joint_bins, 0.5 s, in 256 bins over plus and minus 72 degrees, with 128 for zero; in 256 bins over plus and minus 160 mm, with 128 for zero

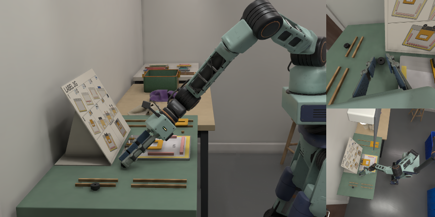R joints -57 66 -44 107 -27 -39 -120, 653 248 29, 70 28 -65, 38 -93 1, 37. Torso joints 418. Base. Camera 424 1607 514, 8 -97 -23, -100 -7 -2

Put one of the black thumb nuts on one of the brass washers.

128 127 128 128 127 128 128 0 128 128 128 128
